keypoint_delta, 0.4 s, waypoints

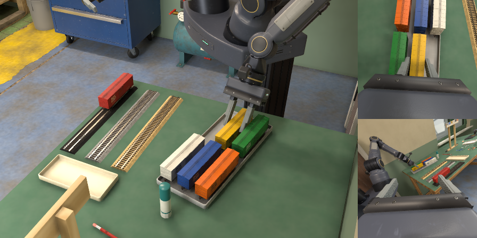R -241 549 1360, 57 9 -82, -80 29 -52, 110. L 146 720 892, -32 84 -45, -81 0 58, 40. Camera 767, -1 62 79, 100 1 0

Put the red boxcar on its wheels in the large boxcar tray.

R500500500 L493463503500501501501501501
